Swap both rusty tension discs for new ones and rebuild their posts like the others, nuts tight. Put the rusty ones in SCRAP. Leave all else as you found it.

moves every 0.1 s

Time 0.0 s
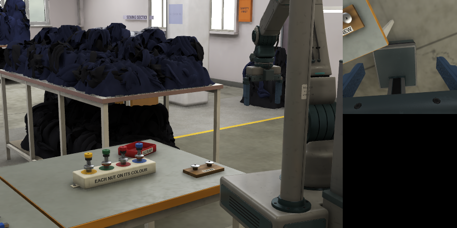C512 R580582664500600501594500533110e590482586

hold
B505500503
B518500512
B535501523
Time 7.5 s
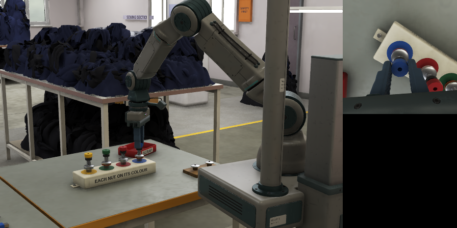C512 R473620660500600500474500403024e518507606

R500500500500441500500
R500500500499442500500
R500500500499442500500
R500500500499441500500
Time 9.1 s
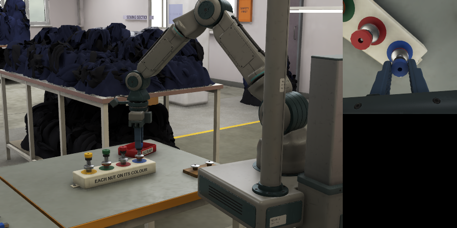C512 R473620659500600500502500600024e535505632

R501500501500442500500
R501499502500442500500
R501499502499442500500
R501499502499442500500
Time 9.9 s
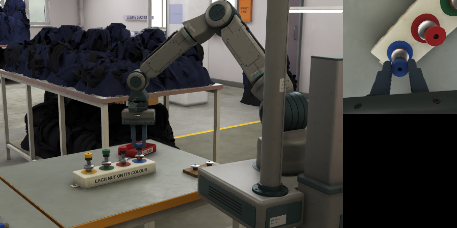C512 R474620659500600500400500506024e544510645

R501499502500442500500
R501499502500442500500
R500499502500442499500
R500499502500445499500
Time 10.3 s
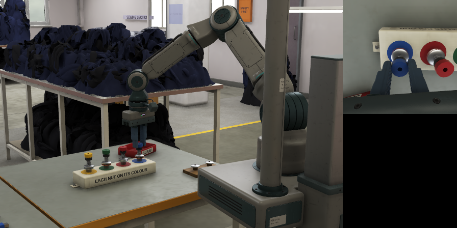C512 R474620659500600500435500424024e548514652

R500499502500464500500
hold
R500499502500498500500
hold
hold
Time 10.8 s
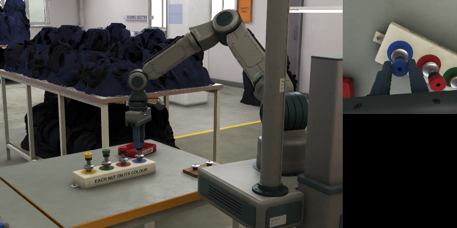C512 R474620659500600500462500407024e550516655

R500499502500501500512
hold
hold
hold
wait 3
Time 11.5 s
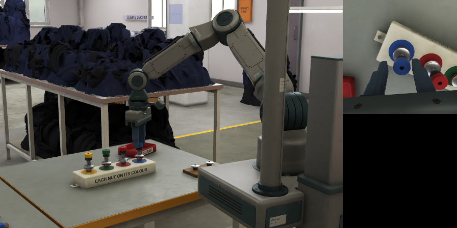C512 R474619660500600500462500408036e550516655

R500501499500500500500
R500501499500512500500
R501501499500533500500
R500500498500550500500
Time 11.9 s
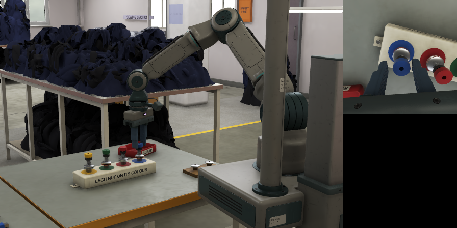C512 R474620660500600500445500417036e549515653

R500500498501556500500
R500500499501557500500
R500500500500557500500
R500499500500557501500
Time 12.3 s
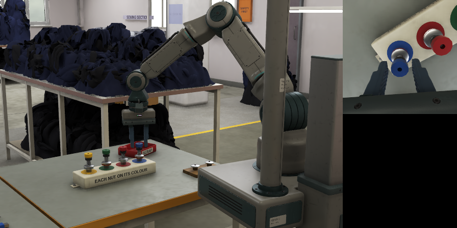C512 R473620659500600500400500491036e545510646

R500500500500556500500
R500500500501556500500
R500500500500557500500
R501499500500557500500
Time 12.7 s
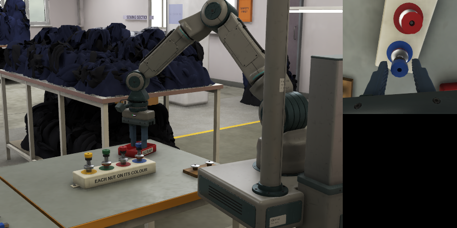C512 R473620659500600500423500564036e540507639

R501499500500557500500
R500500500501556500500
R500500500501556500500
R500500500500557500500
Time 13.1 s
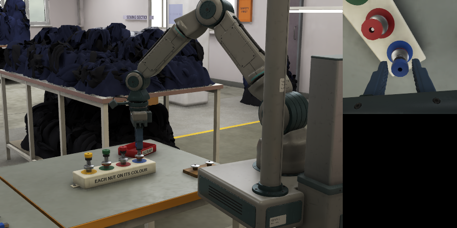C512 R474620659500600500492500600036e536504633

R500500501500557500500
R500499500500557500500
R500499500500556500500
R500500500500556500500
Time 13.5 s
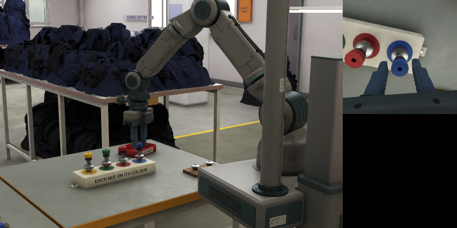C512 R473619660500600500566500576036e532503626

R500501500500557500500
R500500500501557500500
R501500500501556500500
R500500500500556500500
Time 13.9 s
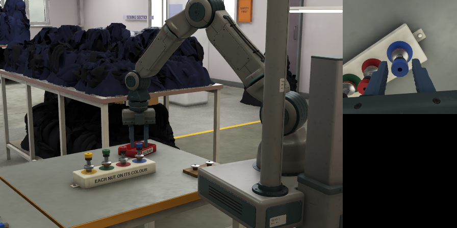C512 R473620660500600500600500506036e528503620

R500500500500557500500
R500500500500557500500
R500500499500557500500
R501500500500556500500
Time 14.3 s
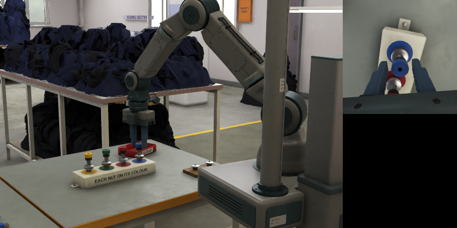C512 R473620660500600500574500433036e523504614

R500500500500556500500
R500500499500557499500
R500500499501557499500
R500500500501557500500
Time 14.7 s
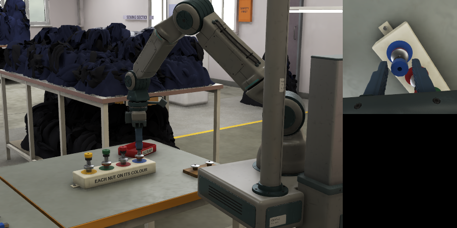C512 R473620660500600500514500401036e519506607

R501500500501556500500
R501500500500545500500
R500501500500524500500
hold
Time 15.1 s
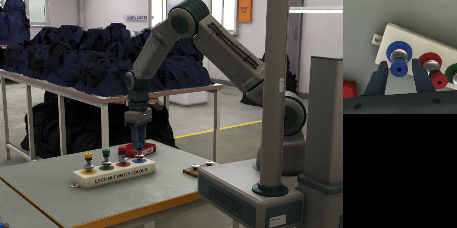C512 R473620659500600500455500411036e515508603

hold
R500499500500499500464
hold
hold
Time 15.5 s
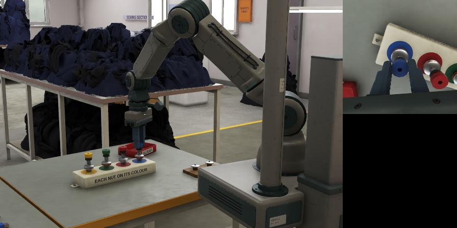C512 R474620660500600500455500411025e515508603

hold
R500500500500488500500
R500500500500467500500
R500500500499450500500
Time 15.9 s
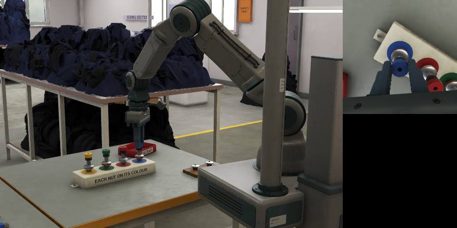C512 R474620660500600500473500404024e516507604

R500500500499444500500
R500500500499443500500
R500500500499443500500
R500500500499443500500
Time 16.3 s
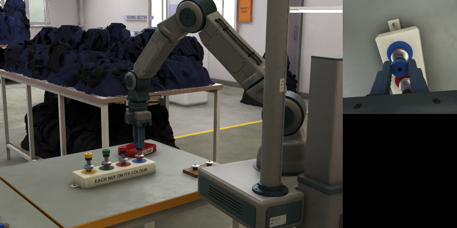C512 R474620660500600501558500419024e521505610

R500499500499444500500
R500499500499444500500
R500499500499443500500
R500499500499443500500
